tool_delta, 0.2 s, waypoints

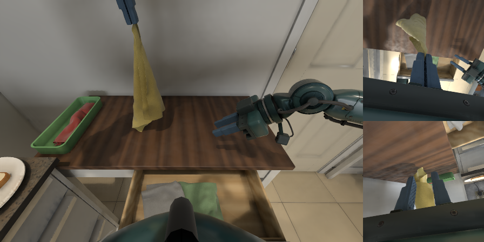R 108 294 296, -71 66 23, -30 1 -96, 27. L -109 39 381, 13 98 13, 99 -13 -5, 2. Base. Head 0 42. Camera 1280, 0 67 74, 100 0 0

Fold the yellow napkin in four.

R495502507502493502500 L500507498500499483501 B500500500
